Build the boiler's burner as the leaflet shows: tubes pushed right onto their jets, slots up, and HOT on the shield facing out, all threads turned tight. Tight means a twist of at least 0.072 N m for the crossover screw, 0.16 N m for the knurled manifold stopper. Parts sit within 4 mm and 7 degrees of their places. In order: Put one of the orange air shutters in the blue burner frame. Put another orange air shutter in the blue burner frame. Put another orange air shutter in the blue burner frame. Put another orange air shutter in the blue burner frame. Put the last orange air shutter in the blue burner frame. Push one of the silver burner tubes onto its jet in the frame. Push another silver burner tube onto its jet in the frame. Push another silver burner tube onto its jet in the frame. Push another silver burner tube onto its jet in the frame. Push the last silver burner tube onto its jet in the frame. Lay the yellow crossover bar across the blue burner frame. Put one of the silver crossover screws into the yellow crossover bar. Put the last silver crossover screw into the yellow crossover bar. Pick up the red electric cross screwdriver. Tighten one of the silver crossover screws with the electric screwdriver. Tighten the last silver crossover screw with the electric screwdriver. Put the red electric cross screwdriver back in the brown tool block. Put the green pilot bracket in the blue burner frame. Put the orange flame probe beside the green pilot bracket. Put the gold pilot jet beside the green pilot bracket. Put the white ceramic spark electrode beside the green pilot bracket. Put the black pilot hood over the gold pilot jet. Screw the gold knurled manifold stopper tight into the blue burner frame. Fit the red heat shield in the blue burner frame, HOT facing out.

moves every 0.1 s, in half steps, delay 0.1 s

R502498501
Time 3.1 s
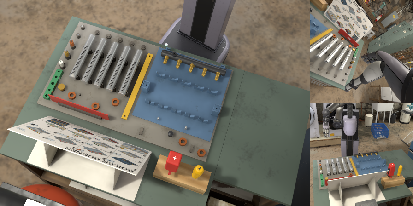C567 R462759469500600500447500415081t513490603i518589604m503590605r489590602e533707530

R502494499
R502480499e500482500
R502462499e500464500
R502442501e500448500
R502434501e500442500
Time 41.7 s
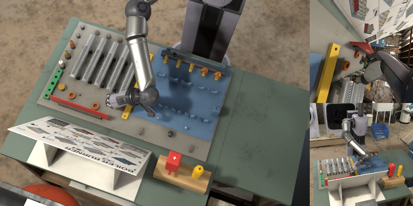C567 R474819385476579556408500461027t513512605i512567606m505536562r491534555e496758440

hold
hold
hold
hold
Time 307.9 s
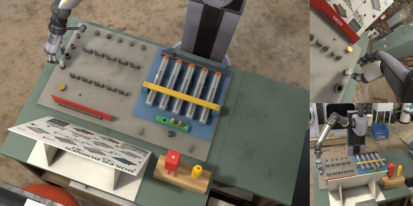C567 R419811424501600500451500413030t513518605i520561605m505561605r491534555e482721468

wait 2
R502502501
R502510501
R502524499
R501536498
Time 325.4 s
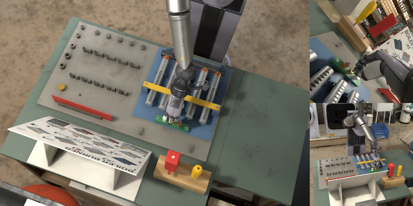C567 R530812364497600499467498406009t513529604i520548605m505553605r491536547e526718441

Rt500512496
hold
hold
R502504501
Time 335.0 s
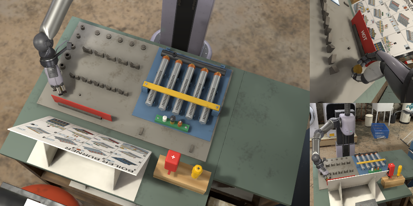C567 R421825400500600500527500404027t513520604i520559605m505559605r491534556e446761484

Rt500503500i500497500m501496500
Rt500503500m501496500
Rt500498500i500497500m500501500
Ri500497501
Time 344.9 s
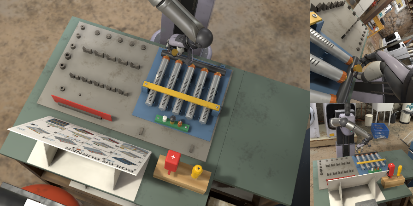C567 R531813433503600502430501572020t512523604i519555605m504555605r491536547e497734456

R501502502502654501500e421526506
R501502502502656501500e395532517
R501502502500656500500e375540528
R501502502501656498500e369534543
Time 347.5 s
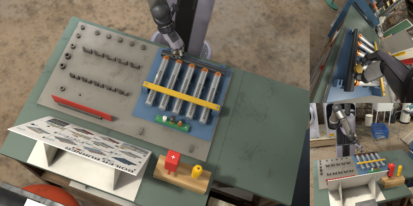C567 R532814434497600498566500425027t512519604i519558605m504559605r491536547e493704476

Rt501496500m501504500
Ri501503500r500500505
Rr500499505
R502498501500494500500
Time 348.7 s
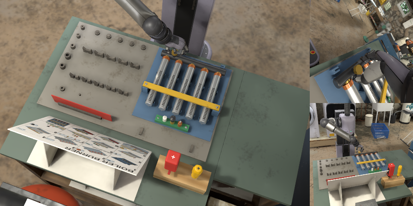C567 R531814434499600496599502515036t512515604i520563605m505563605r491534555e459737473

R500498500502348499500
R502498501502348499500
R504498501502348499500
R504498501502348501500
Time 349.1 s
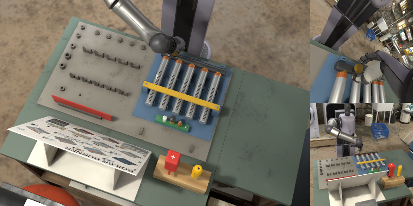C567 R531814433504600497555501583036t512515604i520563605m505563605r491534555e469747462

R504498499501348502500
R504498499501348502500
R506498500499348502500
R506496500499346502500e584462483
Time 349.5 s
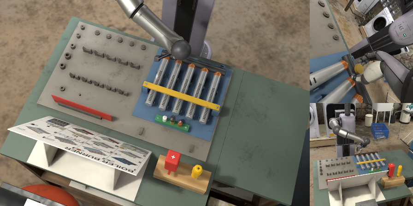C567 R531814433505600501476500597036t512515604i520563605m505563605r491534555e485747455

R506498502499348502500
R504498501499348504500
R504498501499348502500
R502498501499348502500
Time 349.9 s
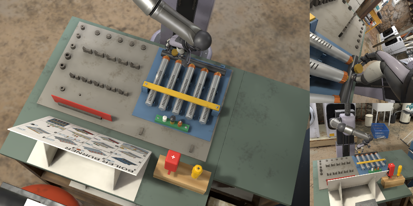C567 R532814433502600503412501547036t512515604i520563605m505563605r491534555e494741455

R503498503499348502500
R503498503499348502500
R503498503499350502500
R503498503502350501500
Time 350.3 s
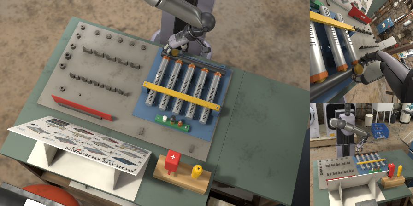C567 R532814433499600503406500465036t512515604i520563605m505563605r491534555e492733457

R503498505502350501500
R503498505502348501500
R500498506500348500500
R500498506500348500500
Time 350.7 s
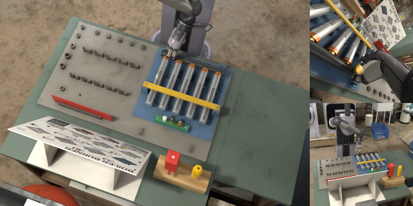C567 R532814433497600502463501407036t512515604i520563605m505563605r491534555e480727463

R500498506500350500500
R501498504500350500500
R499500504498348499500
R499500502499348498500
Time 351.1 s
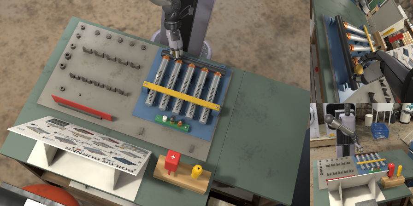C567 R532814434496600499543501410036t512515604i520563605m505563605r491534555e468722473

R499498498499348498500
R499494496499350498500
R497494495500350500500
R495494496502350501500
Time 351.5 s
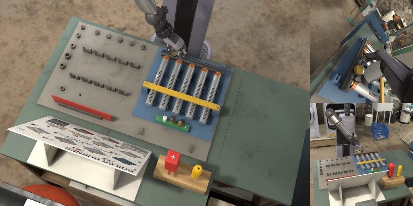C567 R532814434499600495596500472036t512515604i520563605m505563605r491534555e480711474

R494498500502350501500e583520451
R494500500504350501500
R496500501502350501500
R500498500501350502500
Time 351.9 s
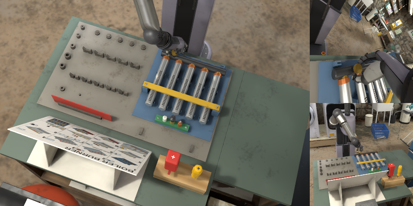C567 R531814434503600496585500552036t512515604i520563605m505563605r491534555e492715466

R502498501501350502500e550556456
R502498501501348502500e530562461
R502500501501350502500e509570463
R501500498499356502500e505564468
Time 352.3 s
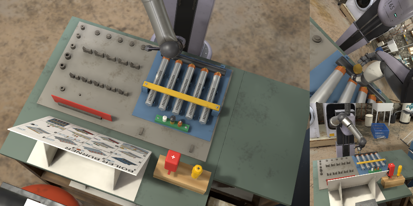C567 R532814434504600499518500598036t512515604i520563605m505563605r491534555e498725460

R499500496499378502500e500552477
R501498496499404502500e503538484
R501498496499440502500
hold
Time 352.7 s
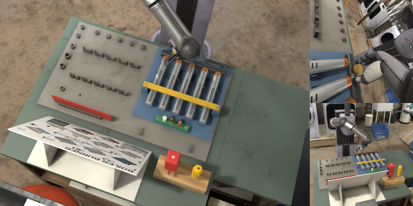C567 R532814433504600502460500592036t512515604i520563605m505563605r491534555e498732456

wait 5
R501500502
hold
hold
R499500502
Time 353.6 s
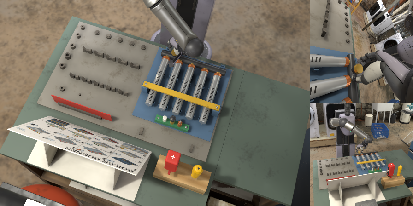C567 R531814433503600502456500590036t512515604i520563605m505563605r491534555e498732456

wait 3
Rt500505500i500495500m500495500
hold
Ri500494500m500495500
Rt500504500i500494500m500495500
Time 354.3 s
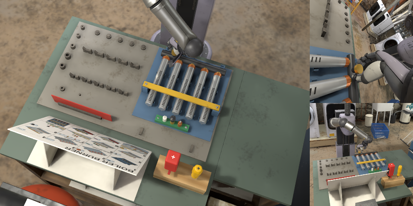C567 R531814433503600502456500590028t513519604i520559605m505559605r491534555e498732456

Rt500504500i500494500m500499500
Rt500504500i500496500
Rt500500499i499498500m500499500
Rt501508498i499494498m500494498r500500499
Rt501515496i498490497m500490497r500500497
Rt502520494i498488496m499488496
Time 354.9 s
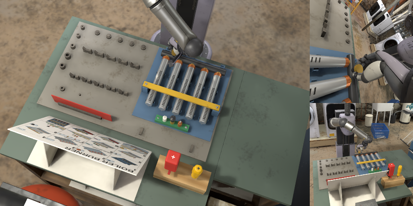C567 R531814433503600502456500590021t513523604i520555606m505557605r491534555e498732456

R502498501500506500500
R502498501500526500500t502520494i498488496r500500498
R501498502500552500500r500500498
R501498502500590500500r500500498
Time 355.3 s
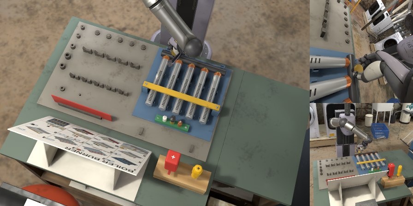C567 R531814433503600501462500592019t513524604i520554606m504557605r491534552e497732456

R501500502500620500500
R501500502500640500500t501519493r500501498
R501500502501648498500
R503498503501650498500
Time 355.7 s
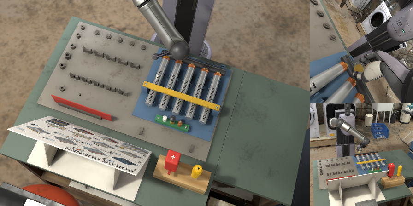C567 R531814434503600499524500597019t513524604i520554606m504556605r491535549e486731459

R503498503500652500500r500501498
R504498501500652500500
R504498501500652500500
R504498501498652499500
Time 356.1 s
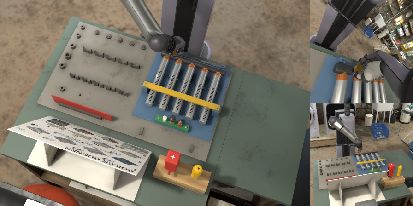C567 R531814434501600497588500548019t512524604i520554605m504556605r491536547e473724468

R504498499498652499500
R504498499498652499500
R505498497500650500500
R503498497500650500500e570442510
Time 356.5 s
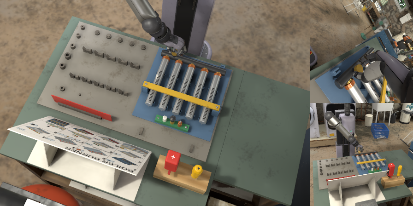C567 R532814434499600497594500467019t512523604i520553605m504556605r491536547e474714475

R503498497498650499500
R501498498498652501500
R499498498499652502500
R499498498499652502500e637480488
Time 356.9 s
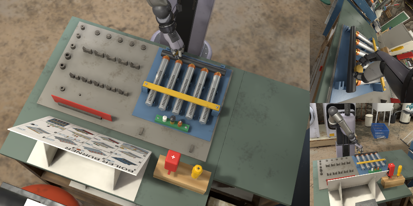C567 R532814434497600499539500408019t511523604i520553605m504556605r491536547e490707474

R499498498499652502500
R499498498499652502500e596518478
R498498499499652502500e557540462
R498500499500650500500e520562447
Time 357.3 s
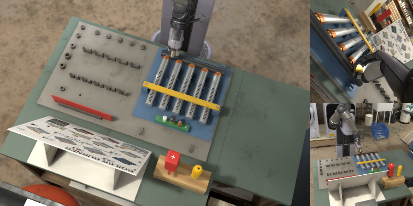C567 R532814433497600501458500409019t512522604i520553605m504555605r491536547e507708471

R498500501502650501500e504570445
R498500501502650501500e492580443
R499498504502652501500
R499498504502652501500
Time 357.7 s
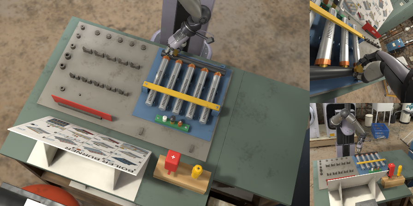C567 R532814433499600503405500470019t511523604i520553605m504556605r491536547e506720462

R499498504502650501500
R499500504500650500500
R501500504500650500500e457556477
R501500504500650500500
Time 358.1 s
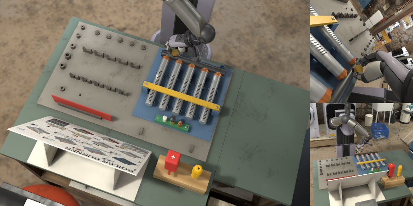C567 R531814433502600503414500551019t511523604i520553605m504556605r491536547e504728458

R501500504501650498500e426544489
R501498504501650498500e405544497
R503498505500652500500e381548509
R503500503500652500500e367552521
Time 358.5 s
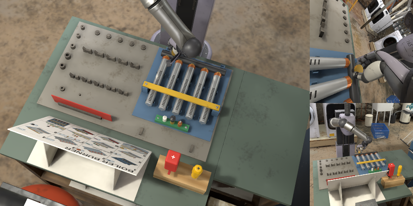C567 R531814433504600500479501598019t512523604i520553605m504556605r491536547e490736457

R503500503500652500500e364544537
R503500503500652500500e370530552
R503500503500652500500e381510563
R504500501500652500500
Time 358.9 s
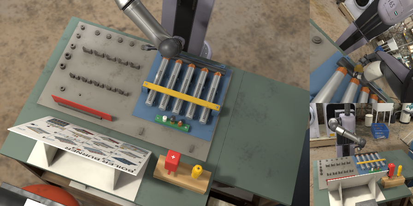C567 R531814434502600497559501581019t512523604i520553605m504556605r491536547e470741463

R504500501498650499500
R504500501499650498500
R504500499498648499500
R508500500499646498500
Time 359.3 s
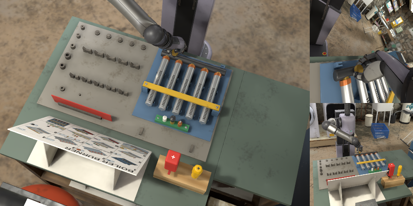C567 R531814434499600496599501511019t511523604i520553605m504556605r491536547e461731473

R506498500501644498500
R502498499499626498500
R499498498498602499500t505521493i499492497
R496498499498566501500
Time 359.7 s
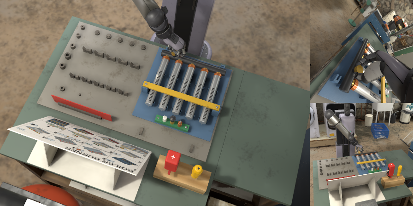C567 R532814434499600498580500440019t510522604i520551605m504555605r491536547e484708475

hold
hold
Rt502515496i498493498m501493497r500501499
R499498502499500502500t502515496i498492498m501492497
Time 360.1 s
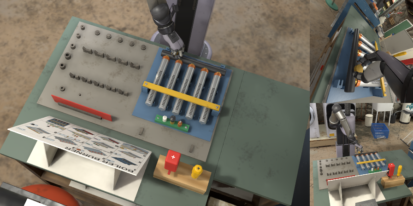C567 R532814434498600498566500425019t513523604i520553605m504556605r491536547e492705476

Rt502517495i498490497m500491496
Rt502519494i498489496m500489495
Rt502520493i498488496
Rt501510497i499494498m500494498
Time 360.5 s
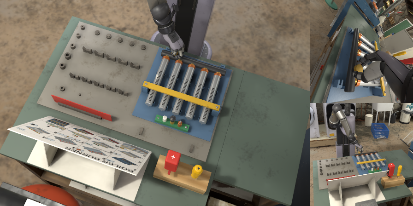C567 R532814434497600498566500425020t513523604i520553605m506556605r491537546e493704476

Rt500499500i500501500m499500500
Rt500498500i500502500m500502500
Rt500497500i500503500m500503500
Rt500497500i500503500m500503500
R500500500t500494500i500508500m500506500r500499502
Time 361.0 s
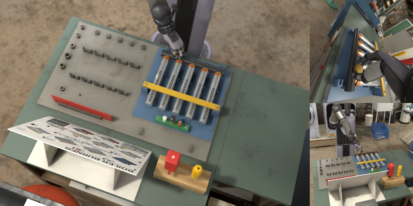C567 R532814434497600498566500425026t513520604i521557606m505560606r491537546e493704476

Ri499507500m500504500r500498505
Ri499504500m500502500r500498506
Rr500498506
hold
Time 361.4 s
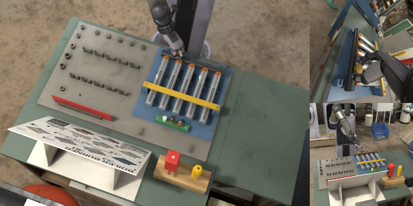C567 R532814434497600498566500425036t513515604i520563606m505564606r491534552e493704476

R502500501500488500500r500500503
R502500501500466500500
R503500503501432498500
R503500503501398498500
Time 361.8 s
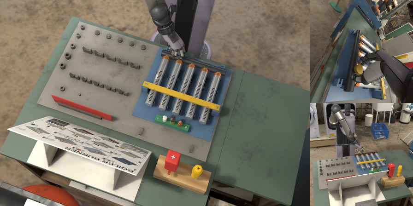C567 R533814435498600498576500436036t513515604i520563606m505564606r491534555e485708475

R496500499500372500500
R485500494498360501500e349692489
R481500492498354501500e424666476
R487498494498352499500
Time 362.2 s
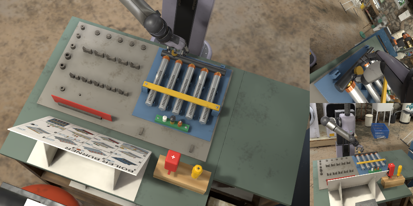C567 R531814434499600496600501502036t513515604i520563606m505564606r491534555e459735473

R498498499501350498500
R502496501502348499500
R502498501502348499500
R504498499502348501500
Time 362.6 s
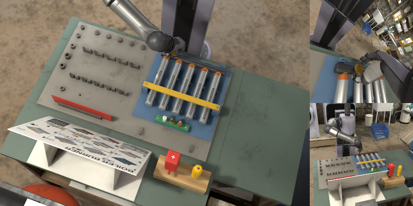C567 R531814434503600497566501575036t513515604i520563606m505564606r491534555e467746464

R504498499502350501500
R506496500499350502500
R504498501499350502500
R504498499499348502500e588478476
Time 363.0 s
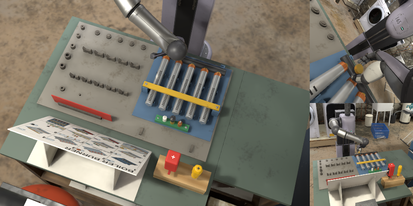C567 R531814433505600500490501599036t513515604i520563606m505564606r491534555e482748456

R504498499499348502500e579460486
R504498499501348502500
R504498501499350502500
R503498503499350502500
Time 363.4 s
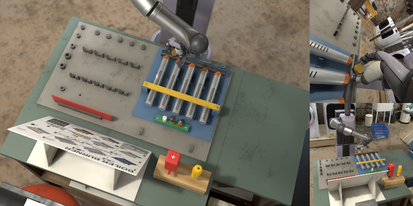C567 R532814433503600503419501559036t513515604i520563606m505564606r491534555e493742454

R503498503499350502500
R503498503499350502500
R503498503499350502500
R503498503500350500500
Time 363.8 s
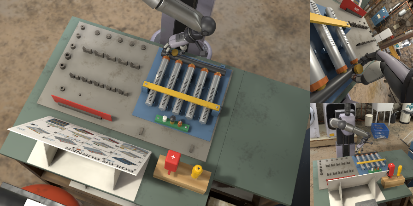C567 R532814433500600503402500481036t513515604i520563606m505564606r491534555e493735456

R503498503500350500500
R503498505500350500500
R503498505499350502500
R502498507499350502500
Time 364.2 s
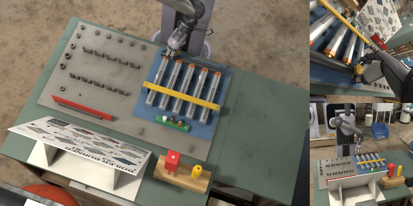C567 R532814433497600502448500415036t513515604i520563606m505564606r491534555e484728462

R501498504500350500500
R500498506500350500500e402482565
R499498504500350500500
R499500504500350500500
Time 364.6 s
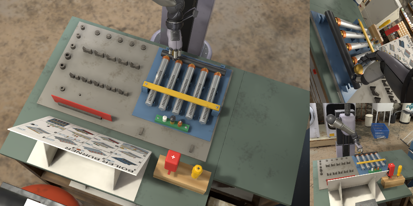C567 R532814434496600500528501404036t513515604i520563606m505564606r491534555e469723471

R499498502500350500500
R501498498499350498500
R499494496499350498500
R497496495501352498500
